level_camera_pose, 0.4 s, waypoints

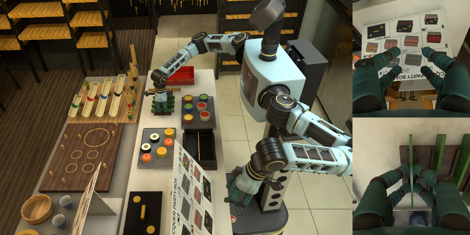R -131 1066 1229, 0 100 0, 3 0 100, 1, tips 18 -8 132, 19 9 132, -19 10 131, -19 -8 132. L 139 777 486, -33 94 8, -24 0 -97, 34, tips 19 25 131, 19 -25 131, -19 -25 131, -19 25 131. Base. Camera 1898, -3 68 73, 100 5 0
R467766557500600500503500600001t500500500i500500500m500500500r500500500 L535694371467594508476500403034t500500500i500500500m500500500r500500500 B500500500

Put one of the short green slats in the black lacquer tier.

R467765557500600500503500600000t500517491i500472484m500475486r500527483
